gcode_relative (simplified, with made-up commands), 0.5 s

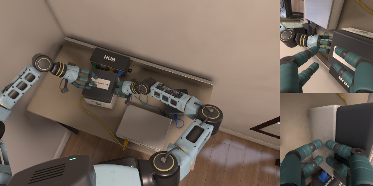R 503 -130 78, 30 64 -71, 30 65 70, 5, tips 19 -15 131, 19 6 127, -19 6 127, -19 -15 131. L 496 -25 243, -19 -69 -70, 18 68 -71, 30, tips 19 23 131, 19 -23 131, -19 -23 131, -19 23 131. Base. Camera 76 -166 1084, 36 -7 -93, -19 -98 0

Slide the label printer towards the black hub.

T1 G91 G1 X0.0 Y0.0 Z0.0 A0.0 B0.0 C0.0 S33.3
T1 M100 (index) 0.0 8.6 0.9
T1 M100 (middle) 0.0 8.6 0.9
T2 G91 G1 X2.5 Y3.3 Z-1.7 A0.0 B0.0 C0.0 S30.3
M100 (base) 0.1 0.0 0.0
